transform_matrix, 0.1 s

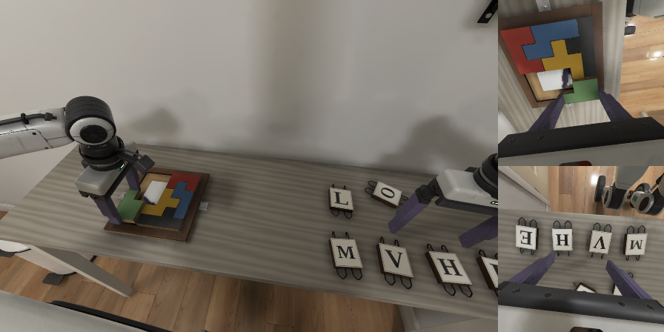R 427 -308 833, 0 0 -100, 0 100 0, 128. L 362 385 802, -2 21 -98, -100 -9 0, 82. Base. Camera 147 18 1260, 66 15 -74, 23 -97 0
right matrix: -1.000 0.000 0.000 0.427 0.000 1.000 0.000 -0.308 0.000 0.000 -1.000 0.833; gripper: 0.128
left matrix: 0.086 -0.996 -0.022 0.362 -0.974 -0.089 0.210 0.385 -0.211 0.003 -0.977 0.802; gripper: 0.082
base: 0.000 0.000 0.000

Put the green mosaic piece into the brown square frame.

left matrix: 0.086 -0.996 -0.020 0.362 -0.974 -0.089 0.209 0.385 -0.210 0.002 -0.978 0.797; gripper: 0.070
